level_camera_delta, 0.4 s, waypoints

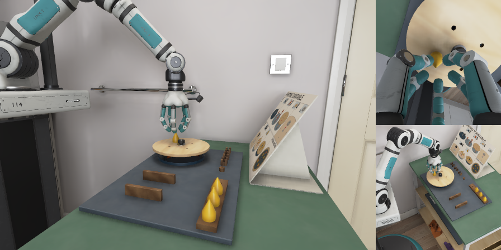R -48 169 794, 0 100 0, -68 0 -74, 35, tips 0 -26 146, 24 -8 147, 15 21 147, -15 21 147, -24 -8 147. Base. Camera 288, 0 19 98, 100 0 0

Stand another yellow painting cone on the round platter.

R555489354500476500501t500500500i500500500m500500500r500500500l500500500
